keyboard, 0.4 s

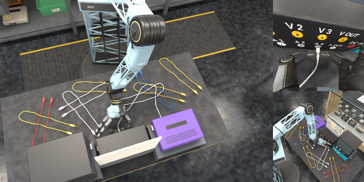R -24 1338 332, 11 63 -77, -95 -16 -26, 7, tips 0 -17 156, 30 126 156, 0 12 159, -30 126 155. Base. Camera 1374, 5 91 41, 100 -6 0

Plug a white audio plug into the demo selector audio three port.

> d2 s7 x7
